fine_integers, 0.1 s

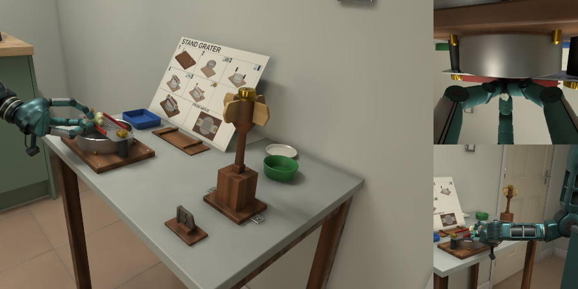R 403 217 91, 96 19 -21, -7 87 49, 8, tips 0 -13 152, 10 6 151, -11 6 152. Base. Camera 456 -630 411, 31 85 -42, 95 -31 7
40259,21694,9120,2941,17867,5169,849,0,-1326,15152,985,569,15087,-1126,650,15196,0,0,0

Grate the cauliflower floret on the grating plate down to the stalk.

40257,21697,9212,2947,17880,5163,0,0,-301,14599,-214,-131,14385,184,-156,14392,-2,0,-2
